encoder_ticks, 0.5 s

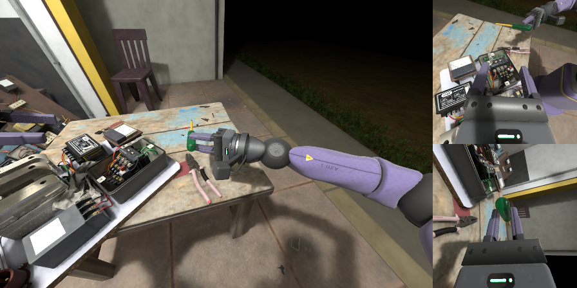R joints 96 48 -85 110 -48 6 46, 486 23 704, 40 91 -11, 22 3 98, 20. L joints 73 64 -11 68 125 -96 120, 464 298 777, 35 -87 -34, -93 -37 0, 55. Torso joints 16. Camera 224 -5 935, 73 -6 -68, -8 -100 0
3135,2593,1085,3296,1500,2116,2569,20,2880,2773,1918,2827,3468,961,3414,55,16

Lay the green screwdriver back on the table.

2988,2634,1264,3217,1472,2374,2298,0,2880,2773,1918,2827,3467,961,3413,55,16
